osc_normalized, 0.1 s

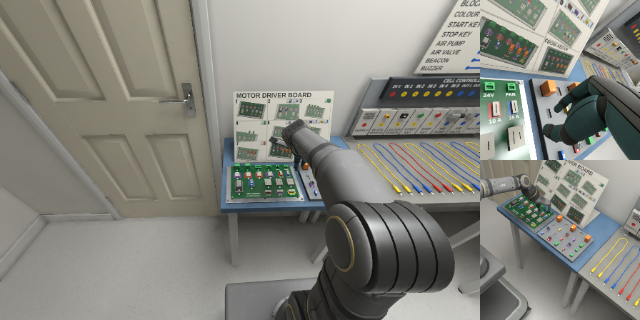R 479 -92 98, -1 1 -100, 62 -78 -1, 13, tips 13 22 104, 13 57 105, 5 37 62. Base. Camera 23 154 550, 74 -5 -67, -6 -100 0

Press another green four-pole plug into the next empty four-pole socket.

[-0.046, -0.100, -0.007, -0.001, -0.002, -0.108, 0.69, 0.000, 0.000, 0.000, 0.000, 0.000, 0.000, 0.000, 0.000, 0.000, 0.000, 0.000, 0.000]
